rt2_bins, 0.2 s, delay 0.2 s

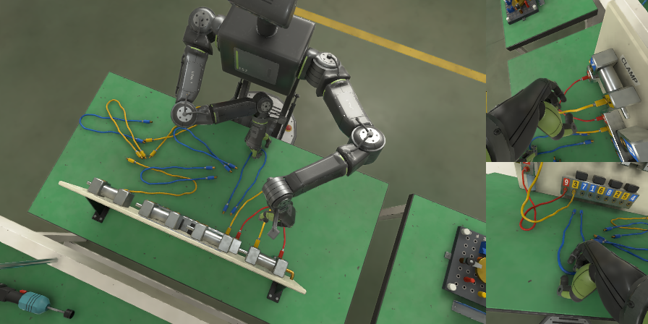R 295 131 855, 10 41 -91, 97 -24 0, 16, tips 17 25 108, 17 69 108, 6 44 74, -10 40 65, -22 39 59. L 572 249 1085, 31 -38 -87, 12 -89 43, 15, tips 17 -26 107, 17 -68 108, 7 -44 74, -10 -40 66, -21 -39 59. Base. Camera 653 189 2110, -22 -9 -97, -39 92 0

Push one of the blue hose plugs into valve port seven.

0 128 125 140 128 131 128 217 128 128 128 128 128 128 128 128 128 128 128 128 128 128 128 128 128 128 128 128 128 214 128 128 128 128 128 128 128 128 128 128 128 128 128 128 128 128 128 128
